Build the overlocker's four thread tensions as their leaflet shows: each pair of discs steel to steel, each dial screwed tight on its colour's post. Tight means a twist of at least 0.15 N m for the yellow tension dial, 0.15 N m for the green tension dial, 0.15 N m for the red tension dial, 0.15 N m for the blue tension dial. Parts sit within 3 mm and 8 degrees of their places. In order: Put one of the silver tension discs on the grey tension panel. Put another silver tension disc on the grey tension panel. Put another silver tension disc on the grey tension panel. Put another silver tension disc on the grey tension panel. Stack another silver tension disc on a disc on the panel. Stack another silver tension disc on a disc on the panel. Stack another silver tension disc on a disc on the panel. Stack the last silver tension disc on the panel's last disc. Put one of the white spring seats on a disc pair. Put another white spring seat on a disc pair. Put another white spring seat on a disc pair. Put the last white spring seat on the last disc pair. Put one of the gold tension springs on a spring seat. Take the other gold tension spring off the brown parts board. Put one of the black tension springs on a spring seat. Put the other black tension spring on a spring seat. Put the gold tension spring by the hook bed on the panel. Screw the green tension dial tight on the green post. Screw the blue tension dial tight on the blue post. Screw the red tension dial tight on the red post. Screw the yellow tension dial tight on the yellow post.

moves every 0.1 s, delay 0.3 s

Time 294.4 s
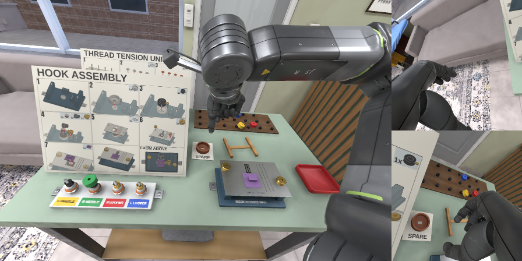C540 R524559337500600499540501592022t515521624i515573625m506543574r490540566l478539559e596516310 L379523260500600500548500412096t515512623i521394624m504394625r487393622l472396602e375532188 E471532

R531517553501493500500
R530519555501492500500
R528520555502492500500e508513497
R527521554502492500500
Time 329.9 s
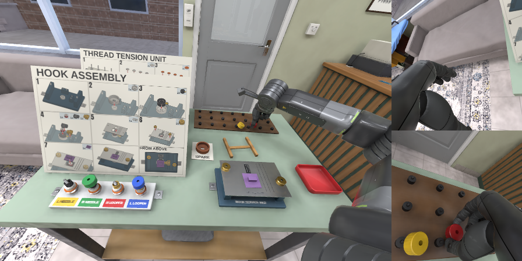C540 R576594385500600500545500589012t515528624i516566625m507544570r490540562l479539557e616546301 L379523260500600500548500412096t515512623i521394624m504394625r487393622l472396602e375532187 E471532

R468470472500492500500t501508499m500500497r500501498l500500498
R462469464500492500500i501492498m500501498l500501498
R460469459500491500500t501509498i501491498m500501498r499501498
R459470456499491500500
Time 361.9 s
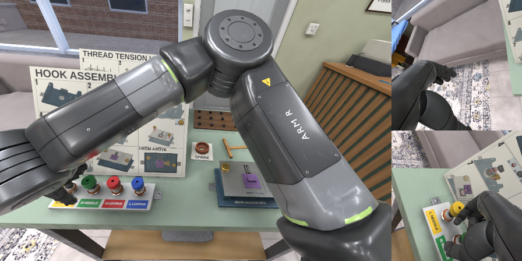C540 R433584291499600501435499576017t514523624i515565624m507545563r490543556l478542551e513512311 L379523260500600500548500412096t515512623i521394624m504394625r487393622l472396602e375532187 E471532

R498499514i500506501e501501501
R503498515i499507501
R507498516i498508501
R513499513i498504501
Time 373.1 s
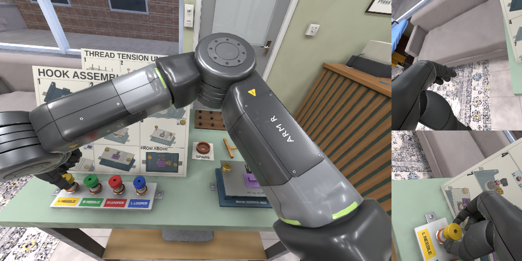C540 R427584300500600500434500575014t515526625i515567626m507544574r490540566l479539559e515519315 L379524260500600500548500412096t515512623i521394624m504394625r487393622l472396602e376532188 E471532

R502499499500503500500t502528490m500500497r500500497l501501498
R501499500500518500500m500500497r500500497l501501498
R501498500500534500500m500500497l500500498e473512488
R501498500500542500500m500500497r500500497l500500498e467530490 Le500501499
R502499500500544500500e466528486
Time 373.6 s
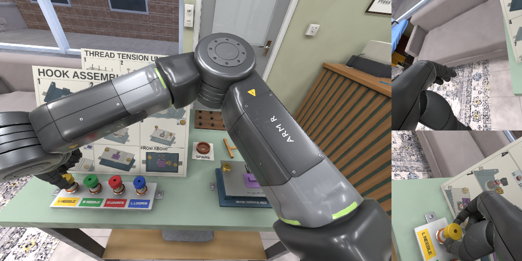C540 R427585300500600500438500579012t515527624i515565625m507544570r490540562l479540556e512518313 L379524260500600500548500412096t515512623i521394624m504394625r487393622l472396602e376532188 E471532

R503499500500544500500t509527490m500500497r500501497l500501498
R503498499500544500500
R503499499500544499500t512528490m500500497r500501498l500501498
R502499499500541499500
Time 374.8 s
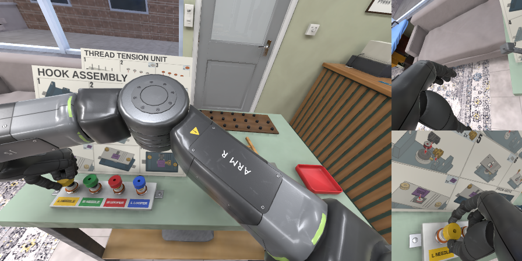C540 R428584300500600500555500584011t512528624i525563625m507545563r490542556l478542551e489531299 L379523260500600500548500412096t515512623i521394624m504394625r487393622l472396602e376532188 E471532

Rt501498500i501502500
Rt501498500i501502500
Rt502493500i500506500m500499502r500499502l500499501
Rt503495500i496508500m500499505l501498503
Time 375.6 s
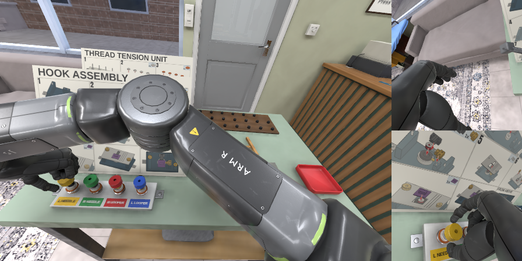C540 R427584300500600500555500584021t510521624i522571626m507544565r490541557l478541552e490531298 L379523260500600500548500412096t515512623i521394624m504394625r487393622l472396602e376532188 E471532

R501499499500498500500r500500502
R501499500500484500500m500500501
R502498500500468500500r500500502l500500502
R502498500500461500500r500500502
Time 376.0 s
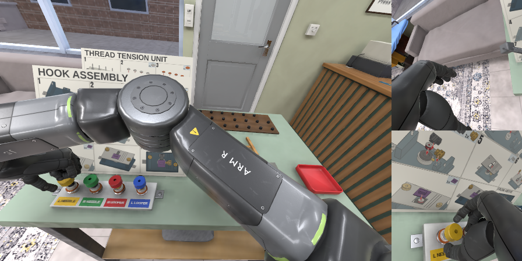C540 R427585300500600500555500584023t514520624i516573626m506543573r490541563l479540557e490531299 L379523260500600500548500412096t515512623i521394624m504394625r487393622l472396602e376532188 E471532

R502499499500462500500
R502499499500476501500r500499501l501499501
R501498499500491501500
R500498499500499500500
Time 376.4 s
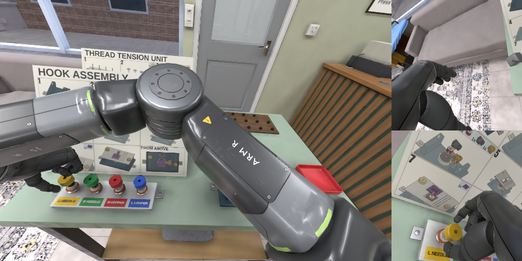C540 R427585300500600500512500599022t515521624i515573626m506543574r490541565l478540559e498527306 L379523260500600500548500412096t515512623i521394624m504394625r487393622l472396602e376532188 E471532

hold
R502499500
Rt500503500i499496500
Rt500505500i499494500
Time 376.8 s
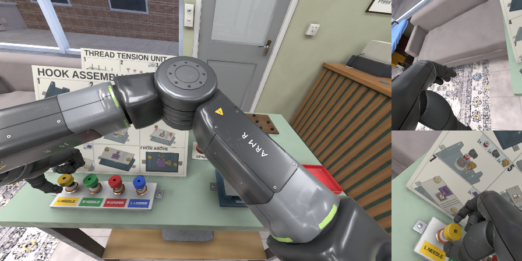C540 R427584300500600500498500600022t515521624i515573626m506543574r490540566l479539560e500527308 L379523260500600500548500412096t515512623i521394624m504394625r487393622l472396602e376532188 E471532

Ri500494500
Rt500504500i500493500
Rt500504500i500493500
Rt501500500i500497499
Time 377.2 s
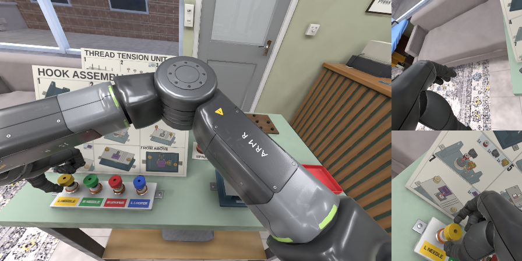C540 R427584300500600500498500600017t515524624i515570626m506543574r490540566l479539560e500527308 L379523260500600500548500412096t515512623i521394624m504394625r487393622l472396602e376532188 E471532

Rt501510497i502488496m500501499r500500499l500500499
Rt502521494i504479492m500500497r500500497l500500497
R501499499500502500500t503529490i505472489
R501499499500513500500m500500497r500500497l501500497
R502499499500524500500m500500497r500500497l501501497
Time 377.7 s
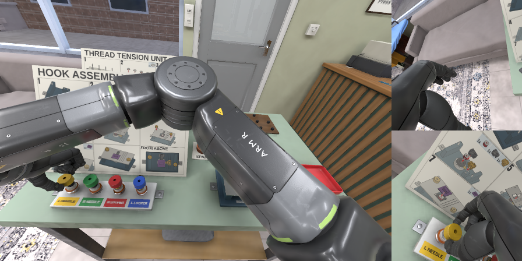C540 R427584300500600500498500600014t515526624i515566626m506543574r490540566l479539559e500527308 L379523260500600500548500412096t515512623i521394624m504394625r487393622l472396602e376532188 E471532

R502498499500529500500m500500497r500500497
R502498499500528500500t507527490m500500497r500500497l500500498
R503499499500518500500t509527490m500500497r500500497l500500498
hold
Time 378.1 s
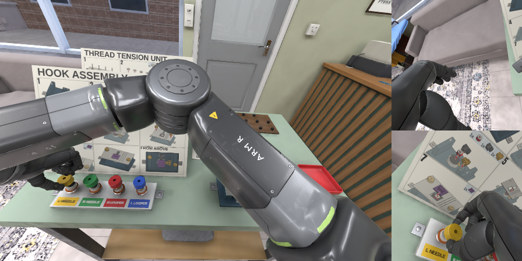C540 R427584300500600500522500598012t511527624i516565625m506544569r490540561l479539555e495528303 L379523260500600500548500412096t515512623i521394624m504394625r487393622l472396602e376532188 E471532

R503498499t513527490m500500497r500501498l500501498
hold
Rt511521494i502480493
Rt503507499i500493498m500500501l500500501
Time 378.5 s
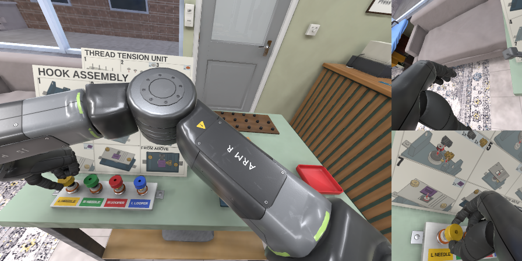C540 R428585300500600500541500591011t508528623i517564625m506543566r491540558l479540553e492529301 L380523260500600500548500412096t515512623i521394624m504394625r487393622l472396602e376532188 E471532

R503496499500501500500t500499500i500501500r500499501l500499501
R502492499t500499500
R502485499500499500500t500499500i500502500m500500501
R504476499500495500500t500498500i500501500
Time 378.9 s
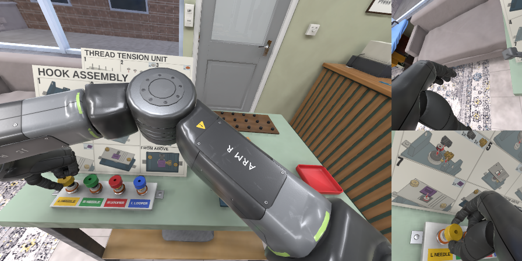C540 R428584300500600500542500591013t508527624i517565626m506544565r491540558l479540553e492529301 L380523260500600500548500412096t515512623i521394624m504394625r487393622l472396602e376532188 E471532

R507468498500490500500t501494500i500505500m500500502r500500501l500500501
R515463495500485500500t503491500i499510500m500500505r500500503l500500502e521469505
R523461491500481500500t505492501m500500506r500500503l500501504e530461506
R532462488500480500500i498506500m500500505r500499503l500500503e537458506
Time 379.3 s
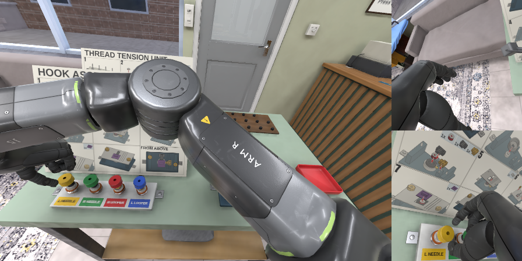C540 R428577300500600500537500593015t509525624i517567626m506544566r491540558l478539553e493526301 L379523260500600500548500412096t515512623i521394624m504394625r487393622l472396602e376532188 E471532

R536469486500480500500t503499501m500500504r499501504l500500503e540464507
R535476486500480500500t502500500r499501504e540472508
R531485488500480500500l500500502e538477506
R523494492499480499500e530487507
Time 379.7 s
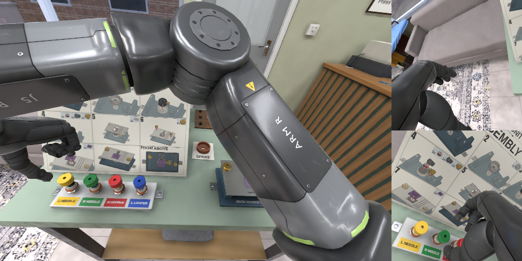C540 R440560295500600500507500600029t513516625i515577626m506543573r491539563l478539557e510507304 L379523260500600500548500412096t515512623i521394624m504394625r487393622l472396602e376532188 E471532

R515499494499481499500r500500501l501500501e523497510
R508501497500488500500
Rl501500501
R501499499500499500500
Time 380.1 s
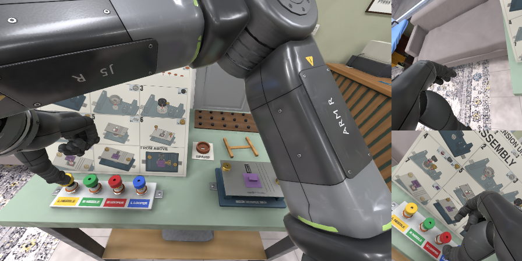C540 R450557291500600500477500597028t515517624i515577626m506543574r490540566l478539559e524501308 L379523260500600500548500412096t515512623i521394624m504394625r487393622l472396602e376532188 E471532

hold
hold
hold
hold
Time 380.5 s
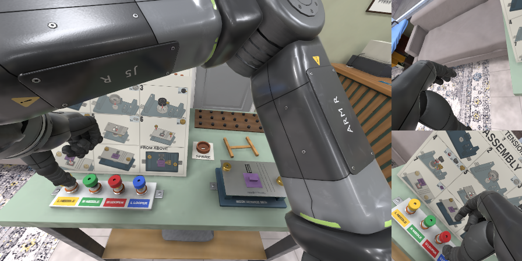C540 R451557291500600500473500596028t515517624i515577626m506543574r490540566l479539560e525501308 L379523260500600500548500412096t515512623i521394624m504394625r487393622l472396602e376532188 E471532

hold
hold
hold
hold
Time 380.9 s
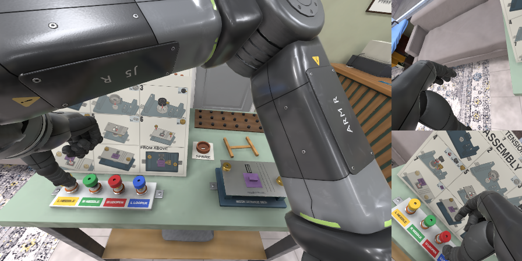C540 R451557291500600500473500596028t515517624i515577626m506543574r490540566l479539560e525501308 L379523260500600500548500412096t515512623i521394624m504394625r487393622l472396602e376532188 E471532

hold
hold
hold
hold
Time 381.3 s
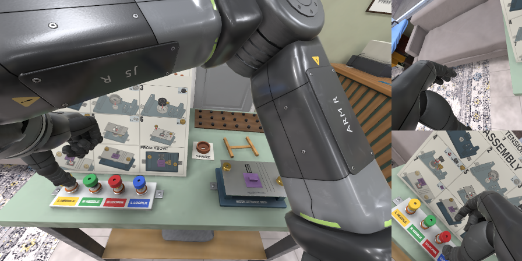C540 R451557291500600500473500596028t515517624i515577626m506543574r490540566l479539560e525501308 L379523260500600500548500412096t515512623i521394624m504394625r487393622l472396602e376532188 E471532

done
